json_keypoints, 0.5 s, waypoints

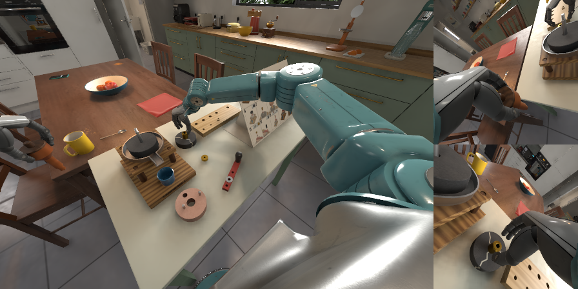R 658 -221 83, 1 0 -100, 97 25 1, 44, tips 16 14 124, 21 73 125, 4 74 125. L 681 197 193, 0 0 -100, -82 57 0, 46, tips 15 -14 124, 21 -74 125, 4 -75 125. Base. Camera 163 -47 493, 57 -41 -71, -59 -81 0
{"right": {"points": [656.9, -221.3, 202.7, 627.1, -229.3, 82.4, 689.3, -213.3, 83.1], "thumb": [15.6, 14.2, 124.2], "index": [21.1, 73.0, 125.0], "middle": [4.2, 73.8, 125.1]}, "left": {"points": [681.3, 197.3, 313.1, 654.0, 216.0, 193.2, 708.0, 178.5, 193.1], "thumb": [15.4, -14.0, 124.4], "index": [20.9, -74.2, 125.1], "middle": [4.3, -75.2, 124.7]}, "base": [0.0, 0.0, 0.000]}

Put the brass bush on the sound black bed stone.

{"right": {"points": [657.4, -220.2, 183.9, 633.3, -226.8, 63.7, 684.2, -213.7, 64.2], "thumb": [15.0, 23.1, 124.0], "index": [21.2, 65.1, 125.2], "middle": [4.2, 66.9, 125.0]}, "left": {"points": [681.1, 197.1, 314.1, 659.6, 211.8, 194.1, 702.1, 182.3, 194.0], "thumb": [16.8, -41.9, 118.4], "index": [19.7, -57.3, 121.2], "middle": [4.3, -64.3, 121.0]}, "base": [-0.3, -0.3, 0.000]}
